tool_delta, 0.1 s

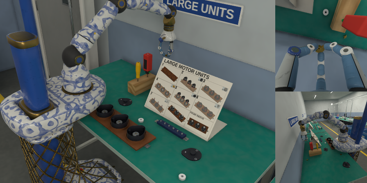R 181 637 1507, 0 100 1, -45 -1 89, 17, tips 0 -17 146, 14 8 146, -15 8 147. Base. Camera 871, 0 51 86, 100 -1 0

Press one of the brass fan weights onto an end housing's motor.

R506497443500501501485t500504498i495497498m505497498 B500500500
